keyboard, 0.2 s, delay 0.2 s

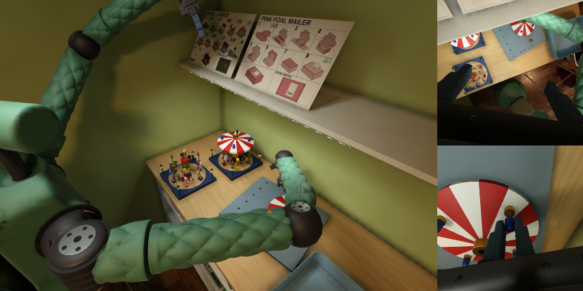R 331 888 809, 19 97 -15, 63 0 78, 15. L -66 138 921, 33 94 -12, 6 -15 -99, 110. Base. Camera 968, -2 58 82, 100 4 0

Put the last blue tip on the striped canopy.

R> x15 L> a1 w1
